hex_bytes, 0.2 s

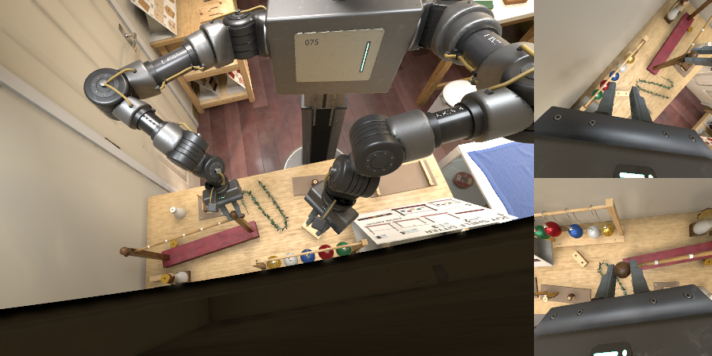R -219 786 200, 14 90 -42, -95 0 -31, 25. L 35 650 129, -32 91 -27, -64 0 77, 26. Base. Camera 1104, -13 92 38, 99 14 0

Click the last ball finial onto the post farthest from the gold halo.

8047FA80180080080099A800800800800800800C48800800800
